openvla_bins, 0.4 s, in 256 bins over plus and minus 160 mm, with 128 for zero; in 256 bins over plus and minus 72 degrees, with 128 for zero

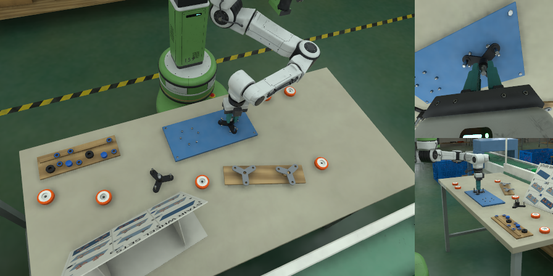R 104 -83 1222, -8 52 85, 98 -12 17, 19. Base. Camera 1041, 8 -52 -85

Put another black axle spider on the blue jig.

118 117 85 127 132 135 85 128 128 128
